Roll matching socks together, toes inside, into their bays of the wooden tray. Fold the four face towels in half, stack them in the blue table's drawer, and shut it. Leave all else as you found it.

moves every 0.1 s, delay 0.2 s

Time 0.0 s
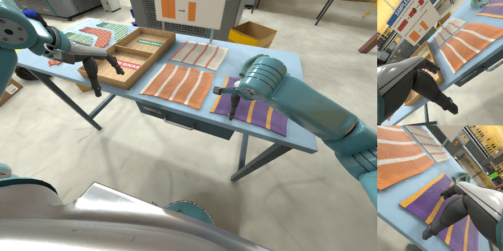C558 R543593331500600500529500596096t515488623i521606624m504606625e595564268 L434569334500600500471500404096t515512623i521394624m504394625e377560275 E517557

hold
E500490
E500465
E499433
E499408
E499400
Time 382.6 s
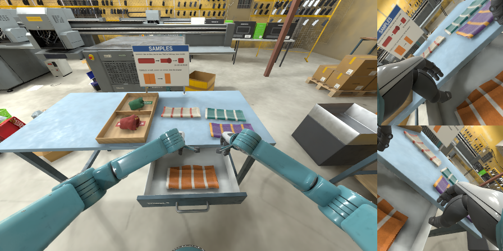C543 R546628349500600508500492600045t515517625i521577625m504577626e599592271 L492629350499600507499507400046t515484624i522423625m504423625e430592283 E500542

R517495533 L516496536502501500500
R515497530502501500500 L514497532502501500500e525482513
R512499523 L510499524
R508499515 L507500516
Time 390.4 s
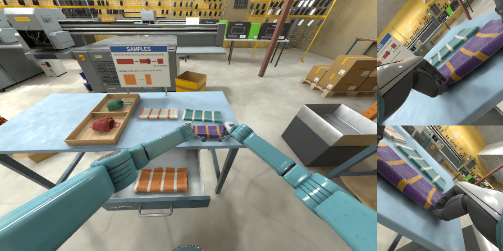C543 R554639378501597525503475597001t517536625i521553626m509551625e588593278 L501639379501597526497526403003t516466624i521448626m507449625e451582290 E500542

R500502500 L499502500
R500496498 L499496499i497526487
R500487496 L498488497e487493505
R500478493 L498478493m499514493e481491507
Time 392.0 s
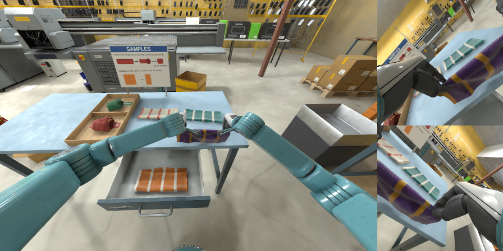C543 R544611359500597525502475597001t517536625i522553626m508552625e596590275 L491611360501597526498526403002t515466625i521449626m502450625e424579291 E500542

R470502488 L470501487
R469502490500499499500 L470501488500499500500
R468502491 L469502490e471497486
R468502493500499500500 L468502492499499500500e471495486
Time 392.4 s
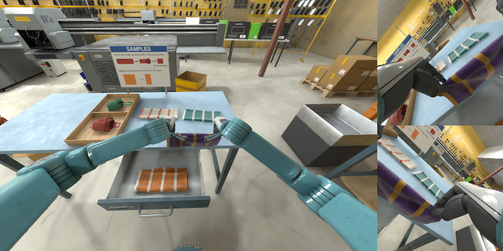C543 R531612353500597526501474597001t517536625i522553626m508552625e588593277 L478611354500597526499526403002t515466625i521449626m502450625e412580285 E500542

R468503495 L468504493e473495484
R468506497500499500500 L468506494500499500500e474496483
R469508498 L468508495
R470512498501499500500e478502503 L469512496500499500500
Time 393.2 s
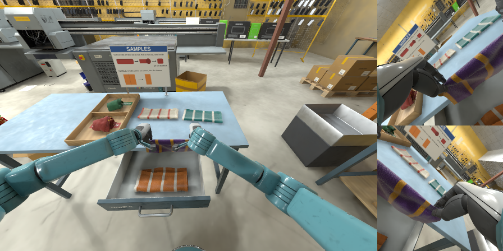C543 R504617349500596526499474596001t517536625i522553626m508552625e568597281 L451617348499596526502526404002t515466625i521449626m502450625e390578270 E500542

R478525498502499501500 L478524497502499500500
R483528499502499500500 L482527498503499500500
R487530500503499500500 L487530499503499500500
R491530500503499500500 L491530500503499500500
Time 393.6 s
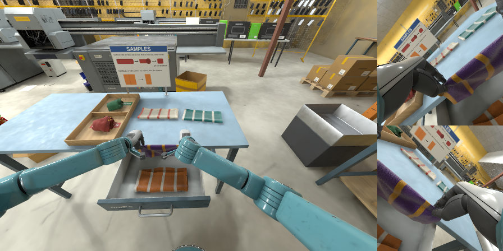C543 R494627348499596528498472596001t517536625i522553626m508552625e560599278 L440626346499596528503528404002t514466625i521449626m502450625e384578263 E500542

R495527500503499500500e496504495 L494527500503500500500m504513493
R497521500 L497521500502500500500
R499514501502500501500 L499514500
L500507500501500500500i497527486e501501501
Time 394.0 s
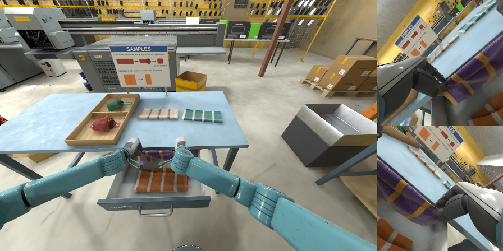C543 R489640348499594533496467594001t517536625i522553626m508552625e556602275 L435640346499594533504533406002t514466625i521449626m502450626e386584258 E500542

hold
R500500500
Lt505461481
Lm504514493
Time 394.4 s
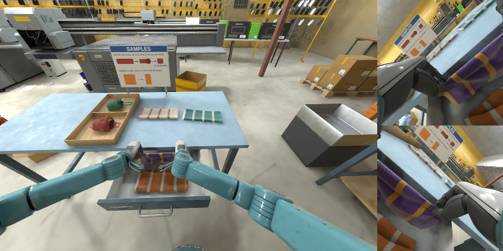C543 R489643349499594534497466594001t517536625i522553626m508552625e556602274 L435643346499594534504534406001t515466625i521449626m502450626e386585258 E500542

hold
hold
Lm503514492
Lt505460481
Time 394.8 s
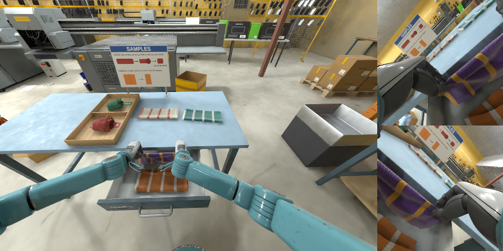C543 R489643349499594534497466594001t517536625i522553626m508552625e556602274 L435643346499594534504534406001t515466625i521449626m502450626e386584258 E500542

hold
hold
hold
hold
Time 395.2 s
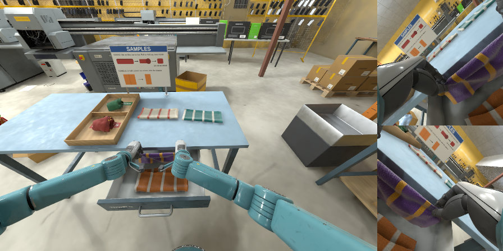C543 R489643349499594534497466594001t517536625i522553626m508552625e556602274 L435643346499594534504534406001t515466625i522449626m504450626e386584258 E500542

Lm501515491
hold
hold
hold
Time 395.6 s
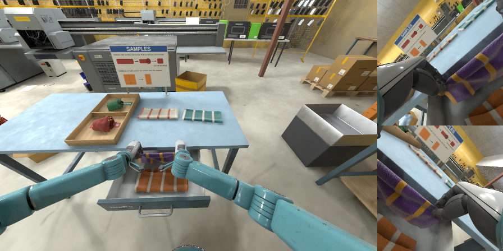C543 R489643349499594534497466594001t517536625i522553626m508552625e556602274 L435643346499594534504534406001t515466625i522448626m504450627e386584258 E500542

hold
R500504500 L500504500
R500508500 L500508500
R500513499 L500513500
R501516497 L500515499501500500500
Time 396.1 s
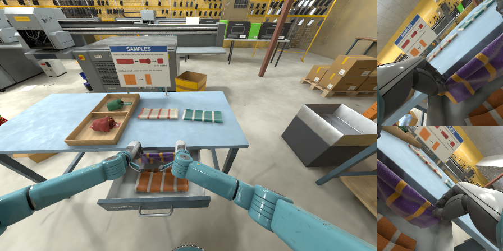C543 R489644349499594534497466594001t517536625i522553626m508552625e555603274 L435644346499594534504534406001t515466625i522448626m504450627e386585258 E500542

R501515493 L501515494
R501511490 L500512489
R500507486 L500508486499500500500
R500504484499500499500 L500504484498500500500
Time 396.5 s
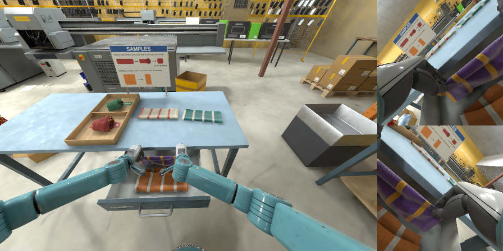C543 R489649347499594534497466594001t517536625i522553626m508552625e555604272 L435649345499594534504534406001t515466625i522448626m504450627e388588257 E500542

R501503483497500499500 L500503483498500500500
R501503483497500500500e505503496 L501503483497500500500
R501504484496500500500 L501504484496500500500
R500506485495500500500 L500506484495500500500
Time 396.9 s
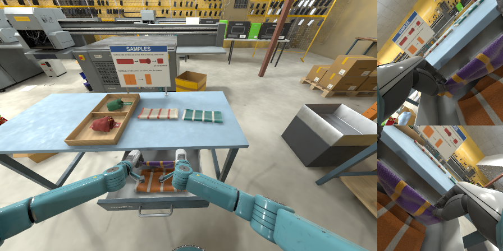C543 R489652340499595532496468595001t517536625i522553626m508552625e556607269 L436652339499595532504532405001t515466625i522448626m504450626e386588253 E500542

R500508485495500500500 L500507485495500500500
R500508486494500500500 L500508486494500500500
R501508486493500499500 L501508486493500500500
R500509486493500499500 L501509486493500500500e498496502
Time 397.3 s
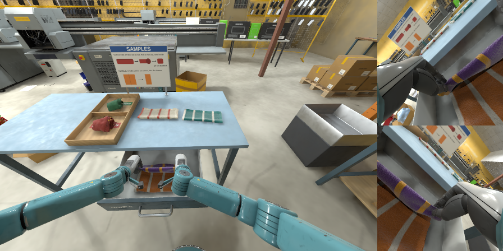C543 R490655333499597525496475597001t517536625i522553626m508552625e558608266 L436655331499597525504525403001t515466625i522449626m504450626e384588251 E500542

R500510487493500500500 L500510487492500500500
R500511489492500500500 L500511489492500499500
R501511490492500500500 L500511489493500499500
R500510490494500500500 L500511490493500500500
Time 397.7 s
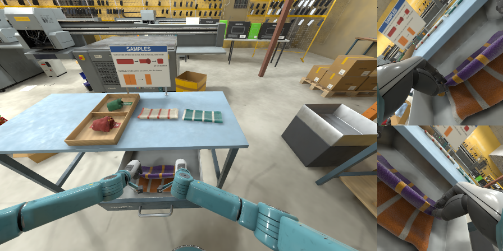C543 R490658327500599516496484599001t517536625i522552626m508551625e558609265 L436658325499599516504516401001t515466625i522449626m504450626e384587252 E500542

R500508493496500500500 L500508493495500500500
R500506496497500500500 L500505496497500500500
R501503498498500500500
hold
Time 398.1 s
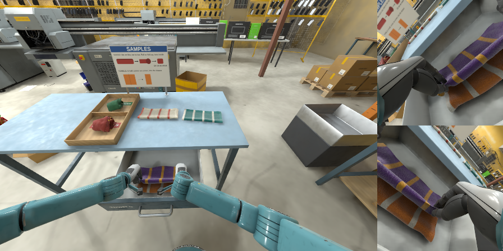C543 R490663323500600507496493600001t517535625i521552626m508551625e557610264 L436663321500600507504507400001t515467625i521449626m504451626e384587252 E500542

hold
hold
R500501500499500500500 L500502499499500500500
R500502499498500500500 L501503499498500500500
R499503499498500500500 L501504498497500500500
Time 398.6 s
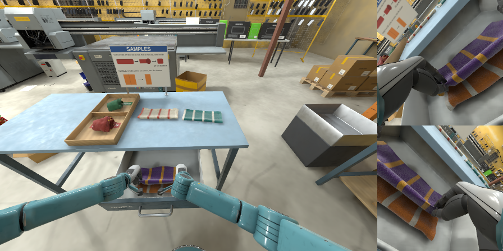C543 R490664322500600505496495600001t517535625i521552626m508551625e557610263 L436663320499600505504505400001t515467625i521449626m504451626e384587252 E500542

R500503498497500500500 L500504498496500499500
R500503498 L500503498
R500502499498500500500 L500502499498501500500
hold
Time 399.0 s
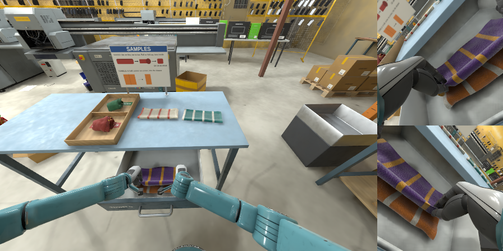C543 R490665321500600501496499600001t517535625i521552626m508551625e557610264 L437665319500600501504501400001t515467625i521450626m504451626e385587253 E500542

hold
R500499500i497474487 L500499500t504461481m501514492
R500498499t501527488i498487494m496496497 L500498499t503473489i498514493m500504496
R500497498t499501497i500507499m496513501 L500497499t500498498i500492500m500487500
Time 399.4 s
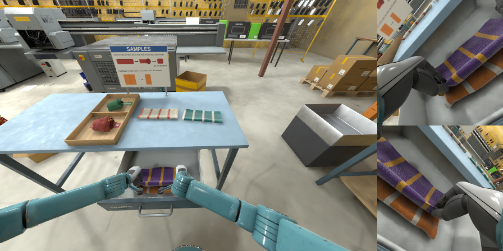C543 R490665321500600500496500600001t517535625i521552626m508551625e557610264 L437665319500600500503500400001t515466625i521450626m504450626e385587253 E500542

R500497498t498483500i500523500m497524501 L500497498t500516499i500476500m500476499
R500498499t499479500m499521501 Lt501521500i501476499
R500498499t499479500i500521499m499517500 L500498498t500521500i500478498m501483499
R500497499t500491500i500508499m500507500 L500497498t500508500i500491499m500492500
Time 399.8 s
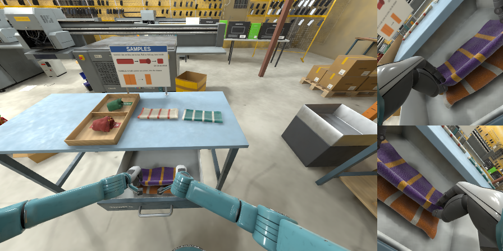C543 R490664321500600500496500600021t515530624i521565626m505567626e557610263 L437664318500600500503500400021t515471624i521436626m504435625e384586253 E500542

R500497498t500498500m500503500 L500497499t500501500i500498500
R500498498i500499500 L500498499
R500498499i500499500e502499503 L500497499
R500497499 L500497498
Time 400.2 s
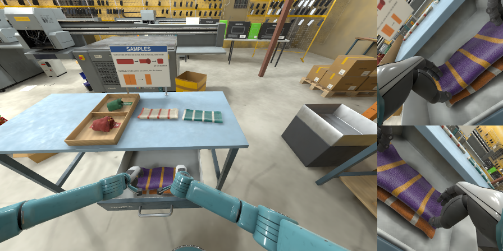C543 R490663320500600500496500600047t515515625i521578625m504577626e557610263 L437663318500600500503500400047t515485624i521422625m504423625e384586252 E500542

R501497499 L500497499
R500498498 L500498499
R500498498 L500498499
R499497498 L500497498
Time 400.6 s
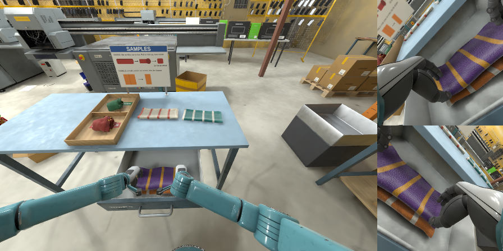C543 R490662319500600500496500600046t515516625i521577625m504577626e558610264 L437662317500600500503500400045t515484625i521423625m504423625e383585252 E500542

R500497498
L500499499
hold
hold
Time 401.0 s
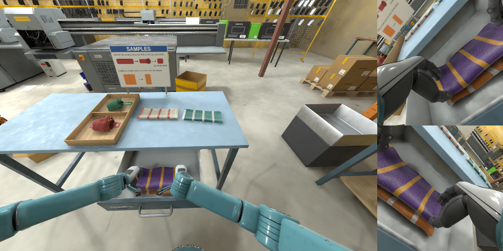C543 R490661319500600500496500600046t515516625i521577625m504577626e558610264 L437661317500600500503500400045t515484625i521423625m504423625e383585252 E500542

R500490501 L500489500
R501478502 L501478502
R503467505500501500500 L504467506501500500500
R507462508 L508462509e496487509
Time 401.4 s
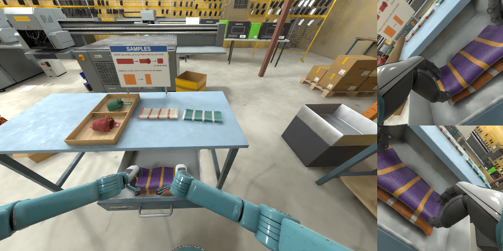C543 R490656319500600500496500600046t515516625i521577625m504577626e559609265 L437656317500600500503500400045t515484625i521423625m504423625e381583252 E500542

R515463512501501500500 L514462514501501500500e502490515
R522467515502502500500 L522467518502502500500e509497520
R527473518502502500500 L528473521502502500500
R530477519502502499500 L530477523502502500500
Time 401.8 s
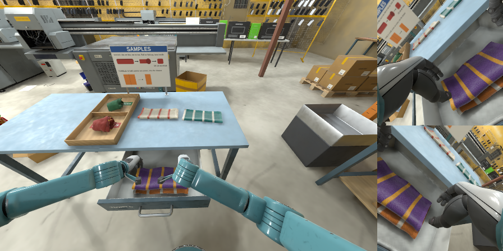C543 R495643323500600501498499600046t515516625i521577625m504577626e561607268 L441643322500600501502501400045t515484625i521423625m504423625e381580255 E500542

R532481521502502499500e523491509 L531480526502502500500
R532485522503503500500e523490508 L532484527502503500500
R532488524502503500500 L532488529502503500500
R531491526502502500500 L531491531502502500500
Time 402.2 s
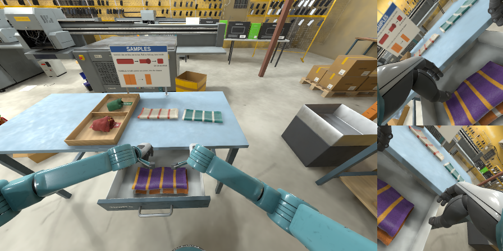C543 R508633332500600505501495600046t515516625i521577625m504577626e570604272 L454633332500600504499504400045t515484625i521423625m504423625e389581266 E500542

R531493527502502500500 L531493532502502500500
R531493528502503500500 L530493533502502500500
R530494529 L529494533502502500500
R529495529501502500500 L529495534502503500500e532494521
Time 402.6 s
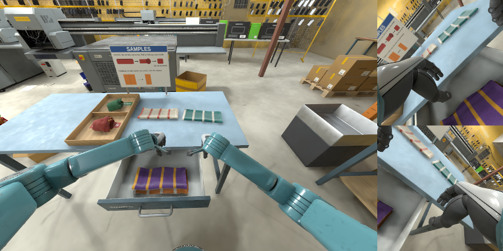C543 R521629343500600507505493600046t515516625i521577625m504577626e578600274 L468629346500600507496507400045t515484625i521423625m504423625e402583278 E500542

R528496530502502500500 L529496534502503499500e533492520
R528497530502502500500 L528496534502502499500
R526497529501502500500 L525497533502502500500
R523498526501502500500 L522498530
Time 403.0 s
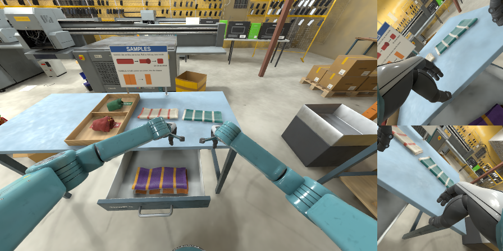C543 R535627358501600509508491599046t515516625i521577625m504577626e584595278 L482627363501600509492509401045t515484625i521423625m504423625e421580289 E500542

R517499520 L517499523501501500500
R511500513501501499500 L511500515
R505500506 L505500508
R501500502
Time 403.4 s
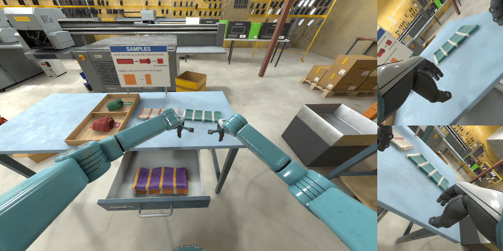C543 R543626367501599510510490599046t515516625i521577625m504577626e584592280 L489626373501600510490510401045t515484625i521423625m504423625e433577293 E500542

hold
hold
hold
hold
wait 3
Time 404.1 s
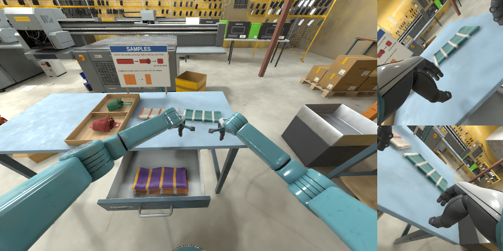C543 R543626367502599511511489599046t515516625i521577625m504577626e584592280 L490626374501599510490510401045t515484625i521423625m504423625e434577293 E500542

B504500500
B515498500
B529495500
L501502503500500500500 B542492500
R500502502 B551491500
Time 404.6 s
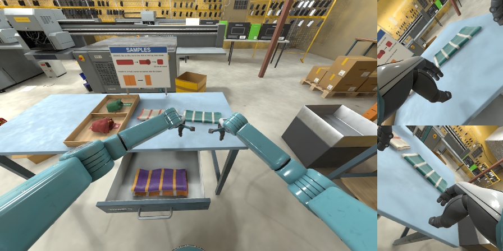C543 R543626368502599511510489599046t515516625i521577625m504577626e584592280 L490626374501599511490511401045t515484625i521423625m504423625e434577293 E500542

B554490500
B551491500
B544492500
B532494500
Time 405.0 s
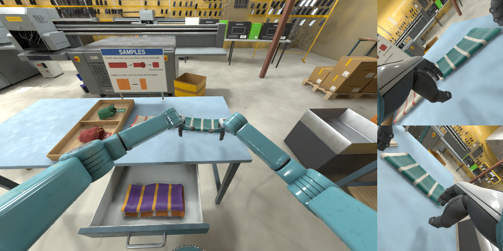C543 R543626367502599510511489599046t515516625i521577625m504577626e584592277 L490626374501599511490511401045t515484625i521423625m504423625e433577290 E500542

B517497500
hold
hold
hold
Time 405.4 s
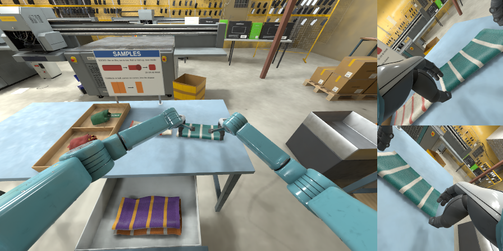C543 R543626367502599510511490599046t515516625i521577625m504577626e584592280 L490626374501599510490510401045t515484625i521423625m504423625e434577293 E500542

hold
hold
hold
hold
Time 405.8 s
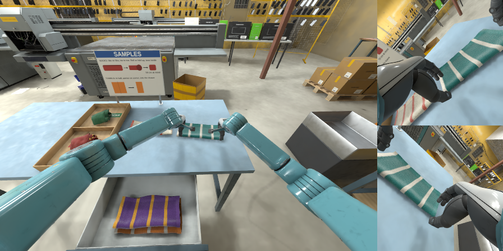C543 R543626367502599510510489599046t515516625i521577625m504577626e584592280 L490626374501599511490511401045t515484625i521423625m504423625e434577293 E500542

R500503506 L500503505
R499507511 L499507510
R499512514 L499512512
R499517514 L499517511
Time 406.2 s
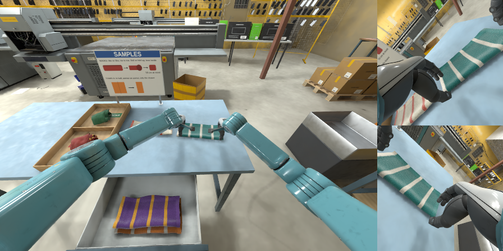C543 R543627369502599510511490599046t515516625i521577625m504577626e584592281 L489627375501599511490511401045t515484625i521423625m504423625e435577293 E500542

R499520509 L500521507
R499521503 L500522503
R500517500500500501500 L500517500
R500511500 L500511500
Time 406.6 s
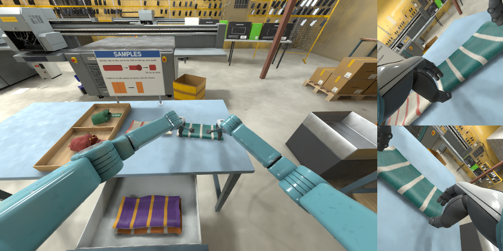C543 R542636374502599510511490599046t515516625i521577625m504577626e578592282 L489636379501599510490510401045t515484625i521423625m504423625e442578293 E500542

R500505500
R500502499 L500502500
hold
hold
